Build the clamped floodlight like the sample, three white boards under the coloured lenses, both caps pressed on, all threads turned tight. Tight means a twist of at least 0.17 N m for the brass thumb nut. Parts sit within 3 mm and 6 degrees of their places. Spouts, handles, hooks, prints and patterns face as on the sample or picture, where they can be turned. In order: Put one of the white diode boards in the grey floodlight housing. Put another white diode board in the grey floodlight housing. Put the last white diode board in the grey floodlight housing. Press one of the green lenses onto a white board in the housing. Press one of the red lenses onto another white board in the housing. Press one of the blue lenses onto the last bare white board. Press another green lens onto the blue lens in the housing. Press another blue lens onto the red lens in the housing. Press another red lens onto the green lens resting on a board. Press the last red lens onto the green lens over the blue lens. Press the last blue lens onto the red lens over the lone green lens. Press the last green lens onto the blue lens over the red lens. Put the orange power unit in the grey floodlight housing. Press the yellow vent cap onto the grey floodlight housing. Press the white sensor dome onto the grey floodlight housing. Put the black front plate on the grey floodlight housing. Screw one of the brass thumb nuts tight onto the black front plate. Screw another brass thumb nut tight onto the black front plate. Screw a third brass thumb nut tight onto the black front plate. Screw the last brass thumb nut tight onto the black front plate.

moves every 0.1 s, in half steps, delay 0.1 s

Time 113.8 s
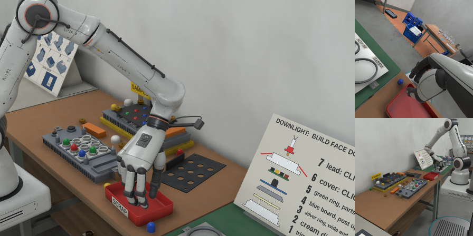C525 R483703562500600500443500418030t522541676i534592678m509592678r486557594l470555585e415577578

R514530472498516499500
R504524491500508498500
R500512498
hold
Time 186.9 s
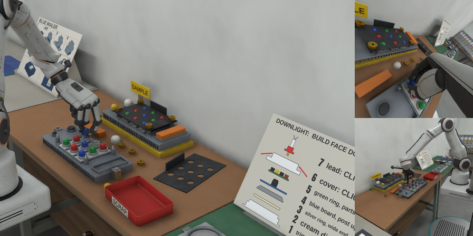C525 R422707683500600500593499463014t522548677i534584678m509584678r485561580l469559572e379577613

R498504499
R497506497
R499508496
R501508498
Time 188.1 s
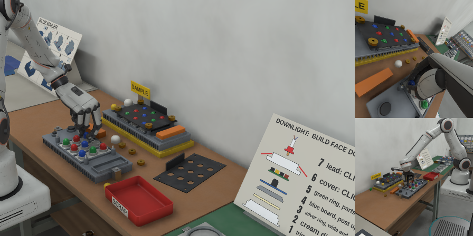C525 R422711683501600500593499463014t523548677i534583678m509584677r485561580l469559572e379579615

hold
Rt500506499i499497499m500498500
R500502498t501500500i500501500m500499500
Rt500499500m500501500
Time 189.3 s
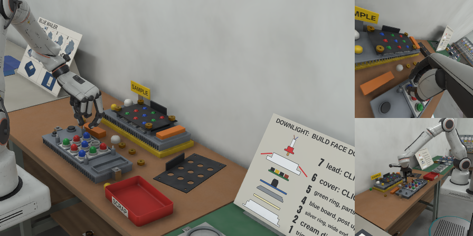C525 R423701689500600495596499473023t522543677i534588678m509588677r486559582l469558575e379578613

R518488576485466499500r500500504l500500504
R518492572487466497500r500500503l500500502
R517494568487466497500r500500503l500500502
R514496565487468497500r500500503l501499503
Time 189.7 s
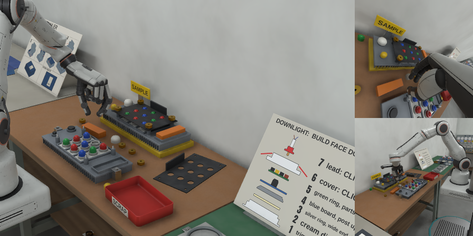C525 R427697705503598482600497498023t521544677i534588678m509588678r486557589l469557581e380585623

R514498565486466495500r500500503
R514500565488466493500
R513500563488466493500
R513500563490466492500r500500501
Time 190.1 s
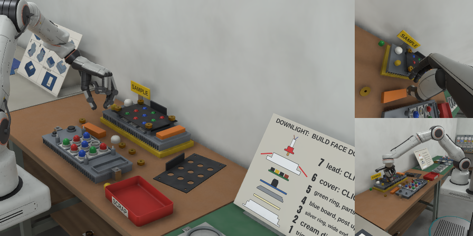C525 R431697719512595471597495523023t521544677i534588678m509588678r486557593l469556584e381593632

R513500561489466490500
R510500559489466490500
R511500561491466490500
R513500561491466490500
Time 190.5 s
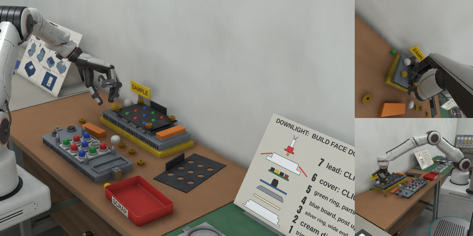C525 R434697733526590466588493547023t521544677i534588678m509588678r486557594l470556584e381601639

R512502559491466488500
R511504561493466487500
R511506563495466487500
R514510565494466485500
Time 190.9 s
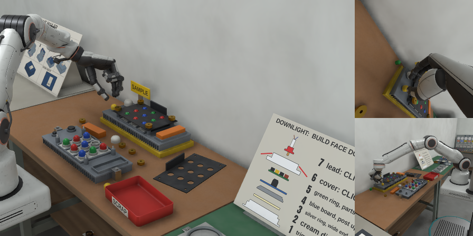C525 R438697747541585467573491568023t521544677i534588678m509588678r486557594l470556584e381609645

R514514565496466484500
R514524565497464486500
R513532561497466486500
R510542549499470486500
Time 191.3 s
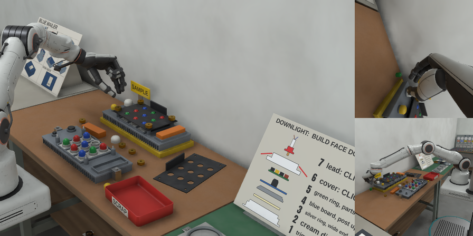C525 R442700762558578474552489585023t521544677i534589678m509588678r486557594l470556584e381619650

R508548533501474487500
R504540516502482493500
R501528504501490498500
R500510500
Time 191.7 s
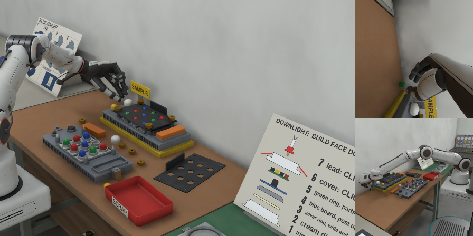C525 R444709770568572483536488593023t521544677i534589678m509588678r486557594l470556584e382626653

hold
hold
R499498496502500500500
hold
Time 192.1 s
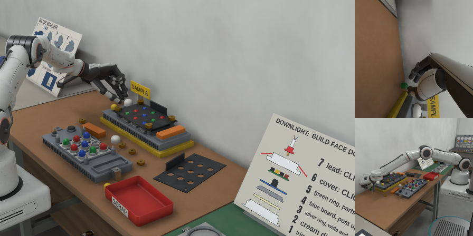C525 R444711771568572485534487593023t521544677i534589678m509588678r486557594l470556584e382626653

hold
hold
R501498498
R503498497
hold
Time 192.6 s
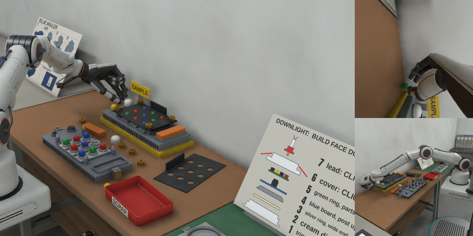C525 R444711771568572485534487593023t521544677i534589678m509588678r486557594l470556584e382626653

R501496498
hold
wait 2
R507506494
R517514492
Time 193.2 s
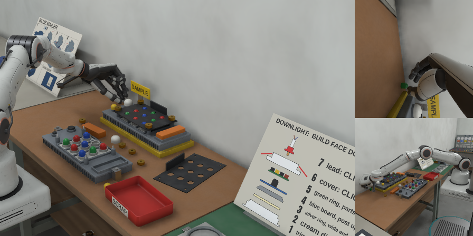C525 R444711771568572485534487593023t521544677i534589678m509588678r486557594l470556584e382626653

R522520490
R520520491
R517518492
R515514494t500504500i500497500m500498500
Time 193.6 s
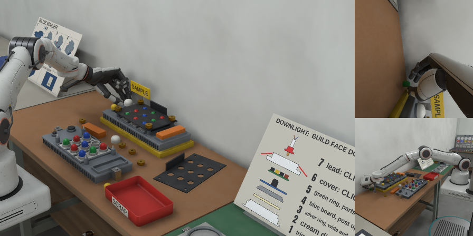C525 R448715770568572485534487593023t521544677i534589678m509588678r486557594l470556584e384628653

R511506495t500506500i500495500m500495500
R505502497
Rt500500499i499500500m500495500
Rt500500499m500495500
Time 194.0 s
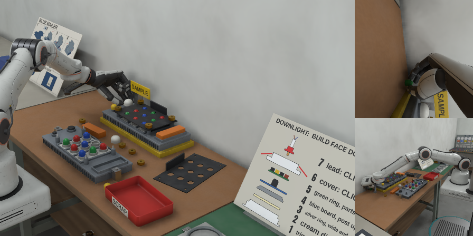C525 R451717769568572485534487593017t521547677i534586679m509584678r486557594l470556584e386629653

R501500498m500495500
Rm500495500
Rt501500500m500495500
Rm500495500
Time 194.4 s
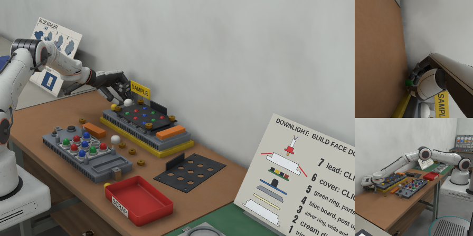C525 R451718769568572485534487593015t521546676i533587678m509578678r486557594l470556584e386629653

Rt501503499i500497499m500500499
Rt501507499i500496499m500500499r500500497l501500498
Ri500496499r500500496l501501496
Rt501505499r500500496
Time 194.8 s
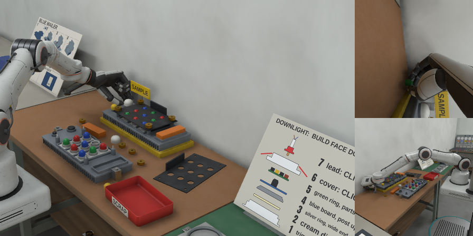C525 R451718769568572485534487593013t521547676i534587678m509576677r486557593l470556584e386629653

Rr500500496l501501496
R497496497t501505499m500499499r500500496l500501497
R495494497i499495499m500498499r500500496l500501497
R487494499t501506498r500501496l500501497
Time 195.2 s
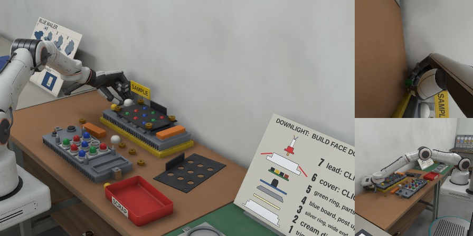C525 R451718769568572485534487593012t521548676i534587678m509576677r486557588l470557579e386629653

R481496498i499494499r500501496l500501497
R473496500
R467496500t501507499r499501497l500501497
R465496500
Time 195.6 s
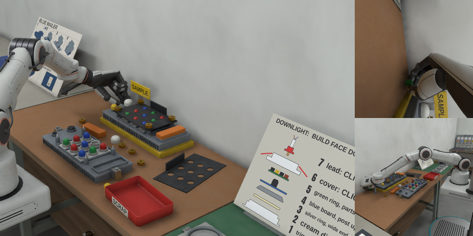C525 R447717769568572486534487593011t521548676i534586679m509575677r486558583l469558575e384628653

R465498500
R467498500i499494498r500502499
R463498501
R463496501
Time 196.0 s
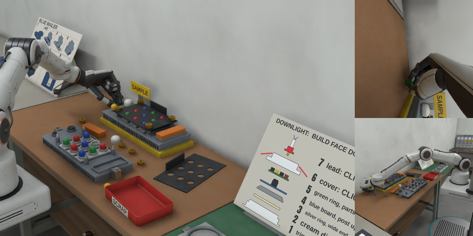C525 R439717770568571485534487593010t521549677i534587679m509575677r486559581l469559573e380628654

R467496500
R471498501
R478498501
R487500499
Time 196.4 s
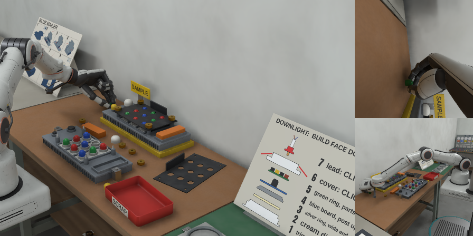C525 R432717771568572486534487593010t521549677i534586679m509575677r486560581l469559573e376629654

R493500498
hold
hold
hold
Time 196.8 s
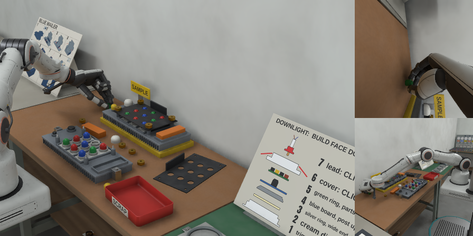C525 R430718771568571485534487593010t520549677i534586679m509575677r486560581l469559573e376629654

Rt501503499i499497499
R499498496t501500500i501500500
Rt500499500i500501500m500501500
R500496498t500498500i500502500m500502500
Rt500498500i499502500m500503500
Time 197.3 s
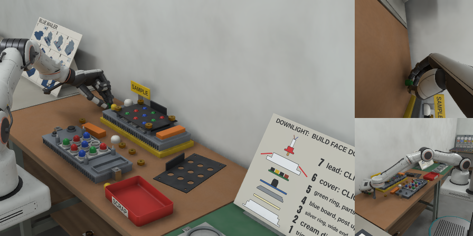C525 R430718771568571485534487593012t521547677i535587679m509575676r486560581l469559573e376629654

R500494498t500497500i500503500m500504500
R500486498t500494500i500505500m500513501r500499502l500499502
R501478498500500502500t501496500i500502499m500513501r500496505l501496505
R501472498502504508500t501498500r500498509l501497508
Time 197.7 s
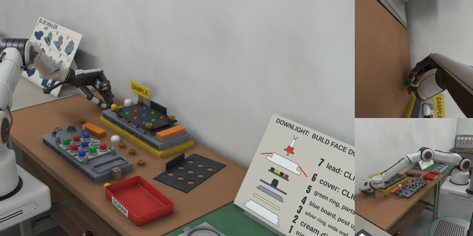C525 R430717771568571485534487593020t520544677i534591679m509580677r486560581l469559573e375629654

R503470497503510514500r500500506l501499504
R506474499505516521500t500499500i500501500m500503501r500500504l501500502
R506482499509520527500r500500503l500500502
R508486498510520531500r500499504l501499504
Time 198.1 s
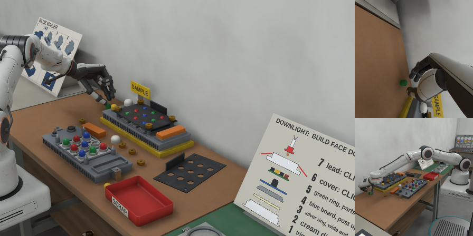C525 R430712771560578483541488590028t521542677i534592678m509591678r486558589l470556580e377626653

R507486496511520530500l500500502
R508484498513520530500r500500503l501500503
R507486496513520530500
R507486496515520527500
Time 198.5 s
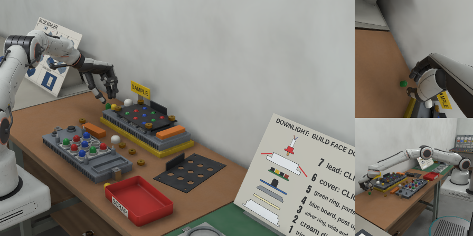C525 R430710771538591482557492582030t521541677i534592678m509592678r486557593l470555583e381626653

R509486496517522527500
R507486496517522527500
R509488496518520524500
R509490496517518520500
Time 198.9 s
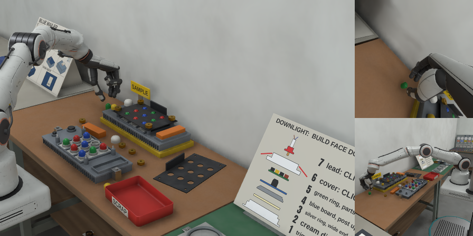C525 R431708771515598489571497571030t521541677i534592678m509592678r486557594l470555585e386623651

R509494496514514517500
R505500497509510512500
R501504498505506505500
R500504498502502501500
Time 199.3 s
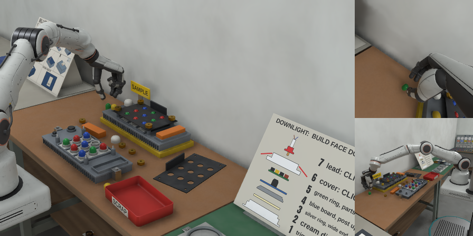C525 R432708771501600499578500562030t521541677i534592678m509592678r486557594l470555585e389619649

hold
hold
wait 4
R499496496
hold
